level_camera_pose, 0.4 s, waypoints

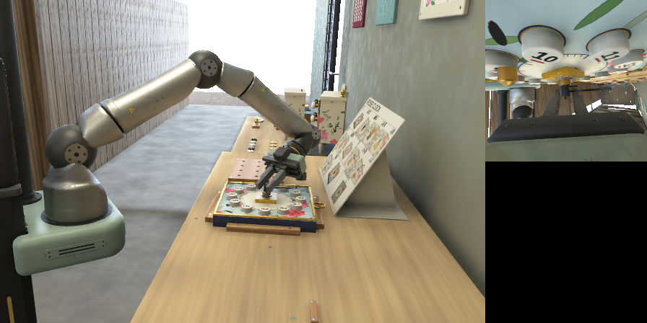R 69 380 1095, -57 45 -69, 77 0 -64, 23. Base. Camera 453, 1 28 96, 100 -3 0
R517595524443545431577500436023 B500500500

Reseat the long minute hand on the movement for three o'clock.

R517595524443545431577500436000
